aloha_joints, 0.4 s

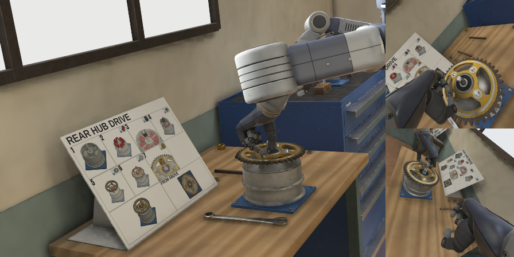R joints 94 71 -79 112 92 -73 -26, 392 -321 205, 0 1 -100, 77 64 1, 17, tips 17 25 107, 17 70 108, 6 43 74, -10 40 66, -22 39 60. L joints 28 85 -104 110 47 -57 63, 436 -4 136, 0 0 -100, -83 56 0, 5, tips 18 -32 106, 18 -60 108, 7 -45 63, -10 -43 56, -22 -42 51. Torso joints 620. Base. Camera 170 1263 544, 32 -92 -24, -95 -29 -12
[0.490, 1.487, -1.818, 1.921, 0.822, -0.994, 1.093, 0.05, 0.018, -0.032, 0.106, 0.018, -0.060, 0.108, 0.007, -0.045, 0.063, -0.010, -0.043, 0.056, -0.022, -0.042, 0.051, 1.648, 1.241, -1.372, 1.951, 1.613, -1.282, -0.461, 0.18, 0.017, 0.025, 0.107, 0.017, 0.070, 0.108, 0.006, 0.043, 0.074, -0.010, 0.040, 0.066, -0.022, 0.039, 0.060, 0.620, 0.000, 0.000, 0.000]

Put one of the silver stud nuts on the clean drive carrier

[0.487, 1.478, -1.824, 1.917, 0.814, -0.990, 1.087, 0.09, 0.018, -0.029, 0.106, 0.018, -0.063, 0.108, 0.007, -0.045, 0.063, -0.010, -0.043, 0.056, -0.022, -0.042, 0.050, 1.648, 1.241, -1.372, 1.951, 1.613, -1.282, -0.462, 0.18, 0.017, 0.025, 0.107, 0.018, 0.069, 0.108, 0.006, 0.043, 0.074, -0.010, 0.040, 0.065, -0.021, 0.039, 0.060, 0.620, 0.000, 0.000, 0.000]
